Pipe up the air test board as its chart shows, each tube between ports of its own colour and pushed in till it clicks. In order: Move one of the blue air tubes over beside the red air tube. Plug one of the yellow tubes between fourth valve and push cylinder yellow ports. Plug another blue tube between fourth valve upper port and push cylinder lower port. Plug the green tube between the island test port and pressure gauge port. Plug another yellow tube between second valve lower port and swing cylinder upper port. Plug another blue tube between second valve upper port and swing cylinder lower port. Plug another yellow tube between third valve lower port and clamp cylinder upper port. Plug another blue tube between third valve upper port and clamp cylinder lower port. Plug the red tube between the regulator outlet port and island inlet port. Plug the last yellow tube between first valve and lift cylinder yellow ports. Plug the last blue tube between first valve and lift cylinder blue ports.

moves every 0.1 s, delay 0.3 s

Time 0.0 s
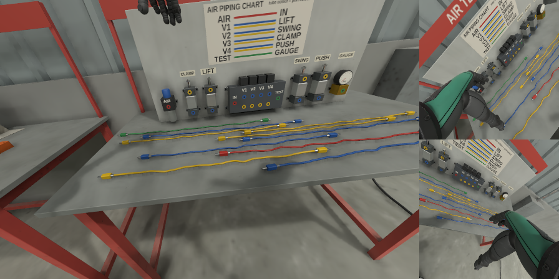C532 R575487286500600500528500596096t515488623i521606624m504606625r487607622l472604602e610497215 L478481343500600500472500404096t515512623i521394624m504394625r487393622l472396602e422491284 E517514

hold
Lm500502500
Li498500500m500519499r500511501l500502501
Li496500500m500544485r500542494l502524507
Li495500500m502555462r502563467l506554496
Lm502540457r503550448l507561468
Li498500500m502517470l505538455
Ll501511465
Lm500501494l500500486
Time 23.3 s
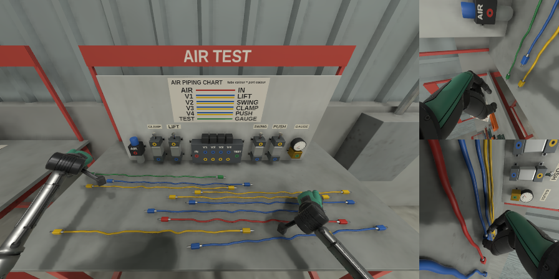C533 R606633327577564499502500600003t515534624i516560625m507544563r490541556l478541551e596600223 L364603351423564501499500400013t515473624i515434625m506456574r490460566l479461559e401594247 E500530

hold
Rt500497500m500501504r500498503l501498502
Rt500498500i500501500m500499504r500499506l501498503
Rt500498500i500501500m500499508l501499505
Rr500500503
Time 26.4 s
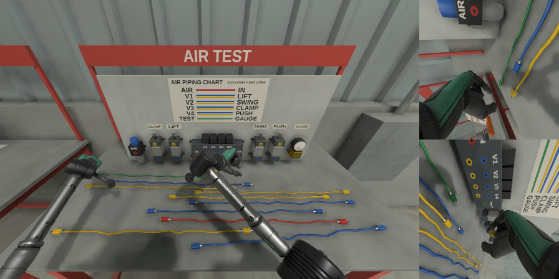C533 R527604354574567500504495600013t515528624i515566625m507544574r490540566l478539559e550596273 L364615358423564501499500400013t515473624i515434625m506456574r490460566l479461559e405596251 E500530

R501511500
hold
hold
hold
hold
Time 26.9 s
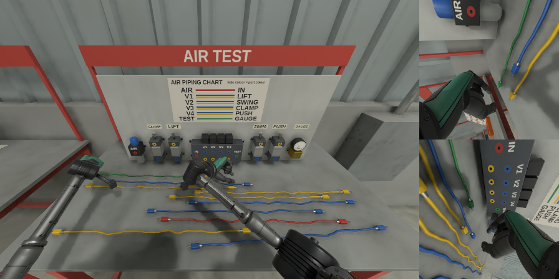C533 R524616355577564497504500600013t515528624i515566625m507544574r490540566l478539559e549594276 L364616359423564501499500400013t515473624i515434625m506456574r490460566l479461559e405596252 E500530

R498514501i500499500 L498513500
R496528502500499500500t501505499i501494499m500500499r500500499 L496526499
R496534501t500501500i500498500m499500500r500500501 L496533499
R499532500t500502500i500498500r500501500e499502497 L498530500t500498500i500502500
R500525500t501507498i501493498m500500498r500501498l501501498e501500500 L500524500t500496500i500504500
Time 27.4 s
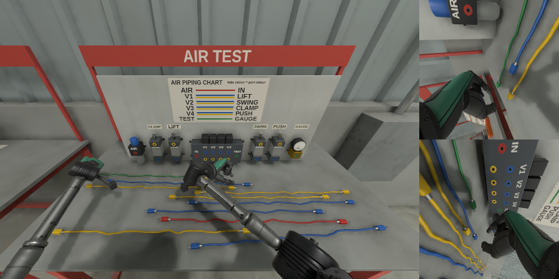C533 R523620355577564497504500600012t515528624i515566625m507544574r490540566l478539559e549594276 L363620359423564501499500400013t515473624i515434625m506456574r490460566l479461559e405596252 E500530

R501517500t500502500i500497500m501500500r499500500l501500500 L501516500i500504500
R500509500t500501501i500498501m500500501r500499501l500500501 L501508500t500496500i500505500
Rt500500501i500499500m500500501l500500501 L500502500t500497500i500505500
Rt502510497i502489496m500500498r500500498l500500498 Lt500497500i500505500
Rt503519494i503482493m500500497r500500497 Lt500497500i501506500
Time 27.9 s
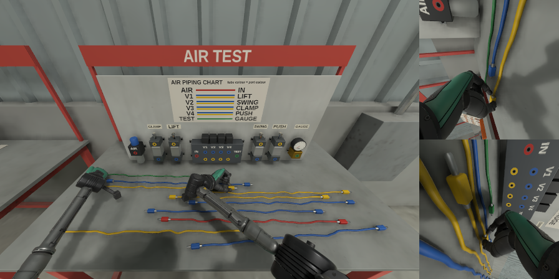C533 R523633355577564498503500600005t515532623i516560625m507544573r490540565l479539559e548595274 L362633359423564501499500400008t515470624i515438625m506456574r490460566l479461559e408598251 E500530

Rt503519494i503483494m500500497r500500497l501500497 Li501505498
Rm500500497r500500497l501501497 Lt501490497i502511496m500500498r500500498l500500498
R500498500m500500497r500500497 L500499500m500500497r500500497l501500497
R499489500i502483493m500500497r500500497l500500498 L501489500t501491497i501507497m500500497
R498476500500499500500m500500497r500500497l500500498 L503475500500501500500m500500497r500500497l501499497
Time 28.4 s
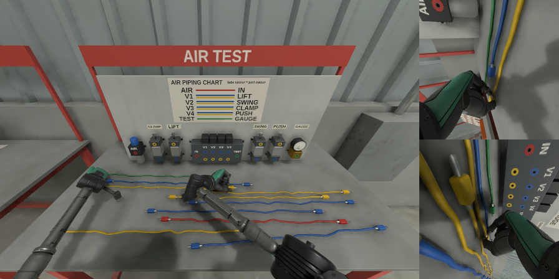C533 R522633356577564498503500600001t515535624i517558625m506544571r490540562l479539556e548595274 L362633359423564501499500400003t515468624i516443625m506456574r490460565l479461559e408598251 E500530

R497461500500495500500 L505460500500505500500t501492498m500500497r500500497
R497452499499491500500m500500497r500501498l500501498 L507451499500509500500t501493498m500500497l500500498
R499447498499489500500 L512447498500511500500t501492497i501509497m500500497r500500497l500500498
R503448499500488500500m500500497r500501498l500501498 L519448498500512500500t501490497i502511497m500500497l500500498
R510453501500488500500 L530453500500512500500t501488496i502513496m500500497r500499497l500499498
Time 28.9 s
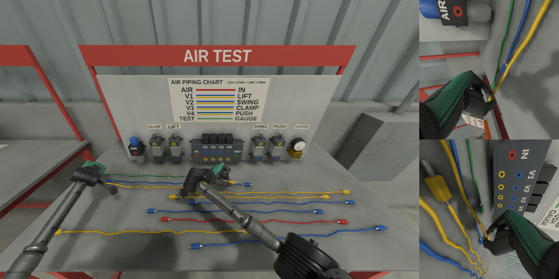C533 R521621356577564502498500600001t514535624i516558625m506544567r490540559l479540553e549595275 L364621359423564504494500400003t515467624i516442625m506456569r491460561l479460555e406597250 E500530

R516460502500488500500 L539459501500512499500t501486496i502514495m500500497l500499498
R522468502500488500500t502517494m500501499r499502499l500501500 L546466501499512499500t502484495i503516494m500500497
R525474502499488499500e532496500 L551472501499512500500t502482494i503518493m500499498r499499499l500499499
R526479502499488499500 L554478501500512500500
R526482502500488500500 L555482501500512500500i503518492r499499499
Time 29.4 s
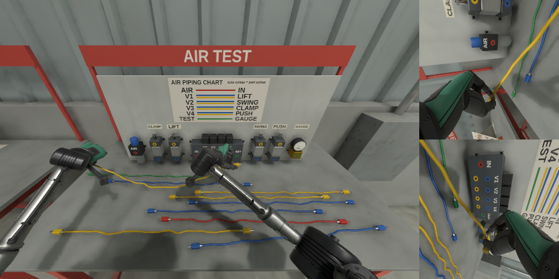C533 R526597357574565519476500597001t514535624i516558625m507544563r490541557l478541551e560593277 L378597360426564521473500404002t515467624i516443625m506455565r491459557l479459552e399592248 E500530

R525486501500488501500 L555485501500513499500r500498499
R525488501500488500500 L555487500500513499500
R524490501500488500500 L556490500500512500500
R523492501499488500500 L556491500500512500500t502485495i503514494
R523493501499488500500 L557493500500512499500t501491497i501509497m500500499
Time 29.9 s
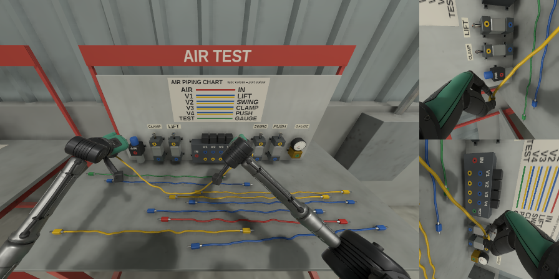C533 R540587358568564536453500588002t514535624i516558625m507545563r490542556l478542551e579591274 L410586361433564538450500413003t515467624i516443625m506455563r490457556l478458551e402593253 E500530

R522494501500488500500 L556494499500512499500t501492498i501508498
R522494501500487500500 L556495499500513500500t501493498i501507498
R522495500500487501500 L556495499500513500500t501491497i502510496
R522496500500488501500 L556496499500512499500t501492498i501509497
R522498500500488500500 L556497499500512499500i501507497
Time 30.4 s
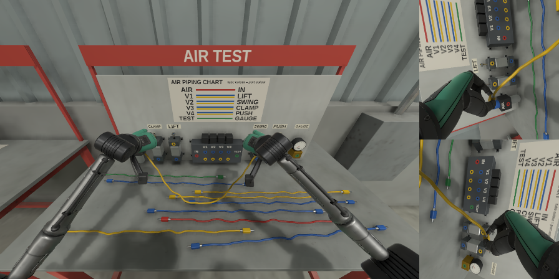C533 R551583359559564549437500577002t514535624i516558625m507545563r490542556l478542551e591589268 L437583361442564550435500424003t515467624i516442626m507455562r490457556l478458551e408594260 E500530

R521498500499488500500 L556498500500512500500
R521498501499488500500 L556498500500513500500i501508497
R522498501500487500500 L556498499500513499500t501493498i501508498
R522499500500487501500 L556498499500512499500t501491497i501510497e528500513
R522498500500488501500 L556497499500512500500t501493498i501508498e529498513
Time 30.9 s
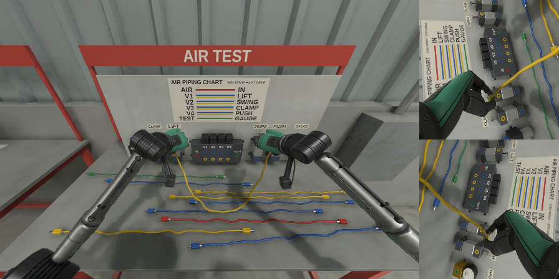C533 R563581360546564561419501559002t514535624i516558625m507545563r490542556l478542551e607582256 L470582361456564563418499443004t515467624i516442625m507455562r490457556l478458551e421594270 E500530

R522498501499488500500 L556498499500513500500e526495514
R523498501499488500500 L556498500500513499500t501492498i501509497e517488518
R524499502500487501500 L556499500500513499500t502490497i502511496m500500501e512481522
R527499502500487501500 L556499501500512499500t502488496i502513495e508474526
R530500504499488500500 L553503503500512499500t502485495i503514494e511476523
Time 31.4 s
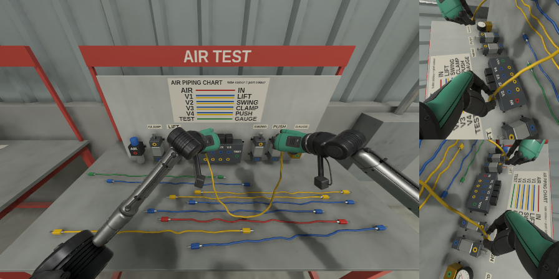C533 R572581361532564569409501542002t514535624i516558625m507545563r490542556l478542551e616575249 L497581361469564570408499460003t515467624i516442626m507455562r490457556l478458551e432593276 E500530

R529504511499488500500 L542517510500513499500t502483495i503516494e511487512
R524508519500488500500 L529532518500513499500t502482494i503517493
R514510524500488500500 L513544524500513499500
R505511525500488500500 L502549526500512499500
R501510523500489500500 L496547524500511499500
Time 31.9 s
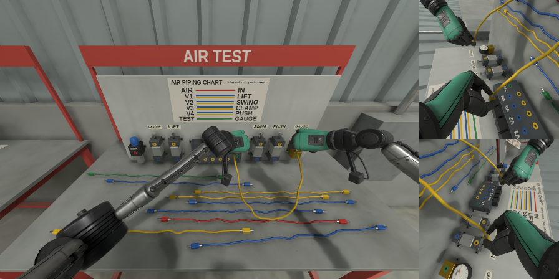C533 R586582364516565575402500520002t514535624i516558625m507545563r490542556l478542551e620569246 L524585364485564575402499481003t515466624i517443625m507455563r490457556l478458551e439583287 E500530

R500509519500491500500 L497541519500509499500
R501507514500495500500 L498532514500506499500
R500505509 L499523510
R500502504 L499512505
Lt502489496i502512495
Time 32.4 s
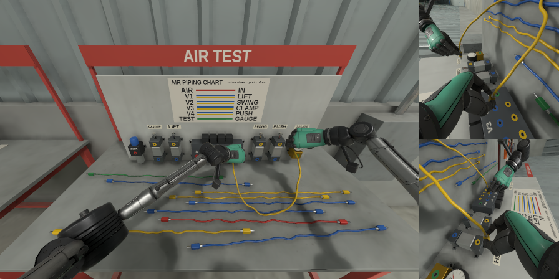C533 R589587376501565576400500501002t514535624i516558625m507545563r490542556l478542551e612573259 L526608376499565576400499500002t515466624i516443625m507455563r490457556l478458551e440583286 E500530

R500499500500500499500 Lt501494498i500507497m500500499
L499500500
R500500500 Lt501493498i501507498
hold
hold
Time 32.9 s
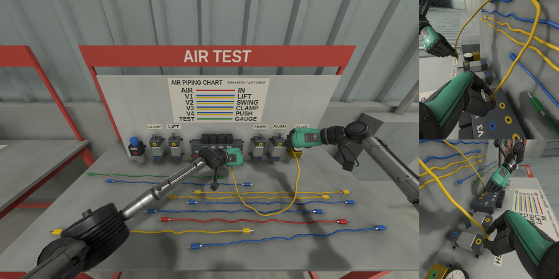C533 R588588378501565576400500501002t514535624i516558625m507545563r490542556l478542551e610573263 L526613378501565576400500501004t515467624i516442625m507455562r490457556l478458551e441584287 E500530

hold
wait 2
R499508502499500500500 L498508503496500500500
R498516505498501500500t501517494 L497516506492499500500
R498518507497501500500 L497518508490499500500
R499514506497501500500 L498515508491500500500
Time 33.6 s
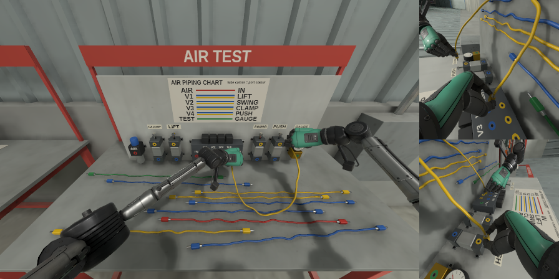C533 R588589378501565576400500501002t514535624i516558625m507545563r490542556l478542551e610573263 L526613378501565576400500501003t516467624i516442625m507455562r490457556l478458551e441584286 E500530

R499510506 L498511507494500500500
R499507505499501500500 L499507506496500500500
R499503504 L499503505
R500500504t504516494 L499501504
R500499505 L500499505
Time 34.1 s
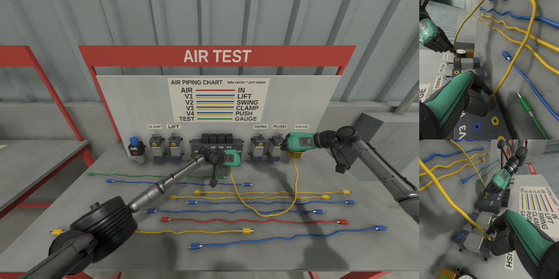C533 R588596380501568573400500502001t512535623i516558625m507545563r490542556l478542551e607575265 L525621381500575566400500500003t516467624i516442625m507455562r490457556l478458551e445580289 E500530

R500499506 L500499507
R500500508 L500499508
R500500508 L500500508
R500499505 Lt500492498i501509497m500500501
L499500504t499490497i501511496
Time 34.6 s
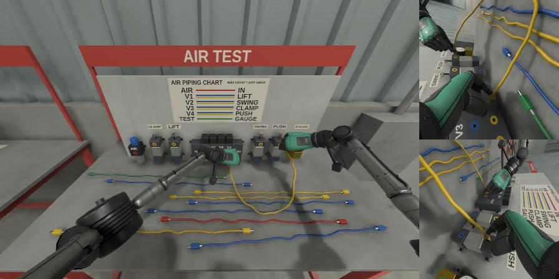C533 R588597384502568573400500502002t512535623i516558625m507545563r490542556l478542551e605574269 L524622384500576565400500500003t516467624i516442625m507455562r490457556l478458551e449578291 E500530

R500500503 Lt499492498i501509497
Lt499490497i502510496
R500500503t504521492i504480491 Lt499486495i502514494
R500501506t505527488i505473487 L498500507502500500500t500477491i504522490
R499501508t505528488i504472486 L497500510504500500500t501472488i505527487
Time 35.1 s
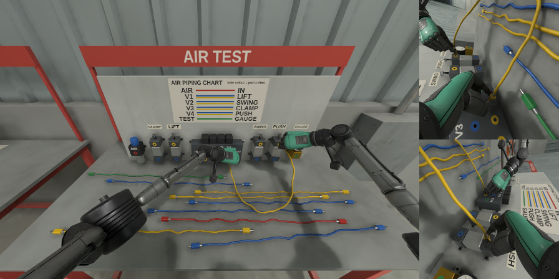C533 R588597385502568573400500502002t513535623i516558625m507545563r490542556l478542551e604574271 L525622386500576565400500500003t517467624i516443625m507455563r490457556l478458551e450577291 E500530

R499502509t504528487 L497501511505500500500t501471487i506528486
R500502510i504471485 L496502511505499500500
R502502512 L496502512505499500500i505529485
R503502513 L496503513505499500500
R502503513 L496503514
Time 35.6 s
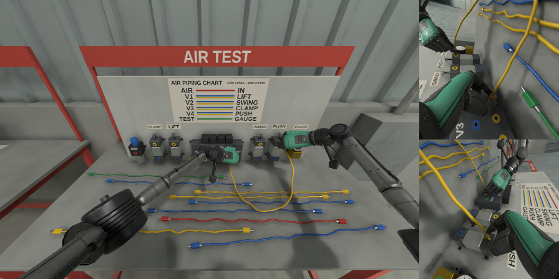C533 R587597387502568573400500502001t514536623i516558625m507545563r490542556l478542551e603574273 L525622388500574568400500501002t518465623i517443625m507455563r490457556l478458551e451577292 E500530

R501503514 L498503512
R501502512 L497502513
R502501512
L497502513
L497502513
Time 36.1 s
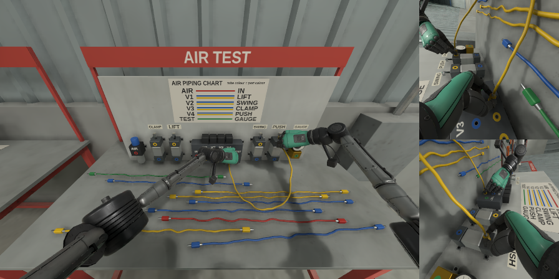C533 R587598389501569573400500502000t515536623i517558625m507545563r490542556l478542551e601573276 L524622390500570572400500500002t518465623i517443625m507455563r490457556l478458551e451577292 E500530

hold
hold
R501502505t501515495i502485494 L498502506t499485495i502515494
R500502499t499500500i500499500 L499502500t499500500i500501500
R500502499t500499500i500501500 L499502499501500500500t500501500i500499500
Rt501499500i500501500 Lt500501500i500499500
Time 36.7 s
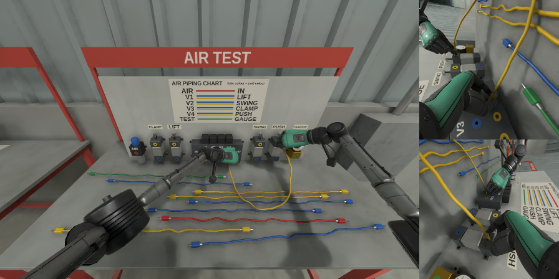C533 R587597390501569573400500502000t516536623i517558625m507545563r490542556l478542551e601572277 L525622391500570571400500500002t519465623i517443625m507455563r490457556l478458551e452577293 E500530

Rt501499500i500502500 Lt500502500i500499500
Rt501498500i500502500 Lt500503500i500499500
Rt501496500i500504500 Lt499505500i499495499m500502503r500502504l500502502
Ri500502500 Lt498504500i499494499m500501504r500501503l500501503
Rt499497500i499502500m500499505r500500503l501498503 Lt497502501i499495500m500501507r500502507l501502506
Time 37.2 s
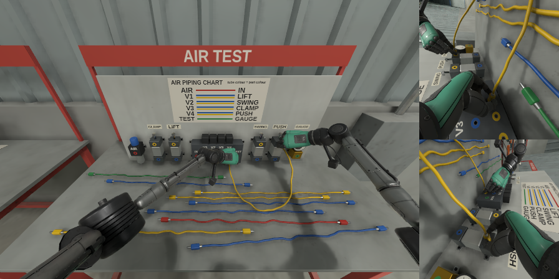C533 R587598387502568573400500502005t515533623i516561625m507545563r490542556l478542551e603573272 L524622388500569572400500500005t519468623i517440625m507455563r490457556l478458551e449579290 E500530

R501499499t499498501i499502500m500499506r500499504l500499503 Lt497501501l500500504
Rt499498501m500500506r500498507l500499504 Lm500500502r500500504l500500502
Rm500500504l500499502 Lm500500502r500500502l500500502
Rm500501503r500501503l500500502 Lm500500502r500500502
Rm500500502r500500502l501498503
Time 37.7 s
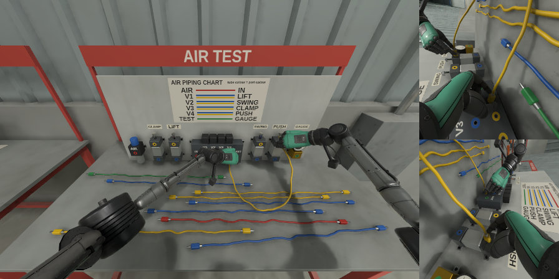C533 R587598387502568573400500502011t516529624i516565625m507544567r490542559l478541553e603574272 L524622388500569572400500500013t516472624i516433625m507456570r490459563l479460557e449579290 E500530

R499496499m499500502r500500502 L500492497m499500502l500500501
R499490496l501499503 L500480492m499500502
R500483492m500500502r500500501 L500468483500498498500m500500502
R499478489 L499461473500495496500l501501501
R499478485501502500500 L493462467500491493500
